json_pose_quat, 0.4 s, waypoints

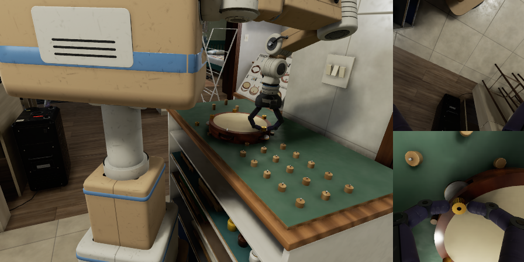R 313 -417 937, 0 0 -100, -2 100 0, 22, tips 0 -19 130, 0 19 131. L 266 320 1005, 0 0 -100, -87 49 0, 126, tips 0 101 126, 0 -101 129. Base. Camera -556 -279 1290, 91 13 -40, 15 -99 3
{"right": {"position": [0.313, -0.417, 0.937], "rotation": [0.000, 0.011, -1.000, -0.002], "gripper": 0.022, "thumb": [0.000, -0.019, 0.130], "index": [0.000, 0.019, 0.131]}, "left": {"position": [0.266, 0.320, 1.005], "rotation": [0.000, 0.505, -0.863, 0.002], "gripper": 0.126, "thumb": [0.000, 0.101, 0.126], "index": [0.000, -0.101, 0.129]}, "base": [0.000, 0.000, 0.000]}

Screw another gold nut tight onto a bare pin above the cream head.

{"right": {"position": [0.314, -0.416, 0.936], "rotation": [-0.002, 0.452, -0.892, -0.001], "index": [0.000, 0.020, 0.131]}, "left": {"thumb": [0.000, 0.102, 0.126]}}
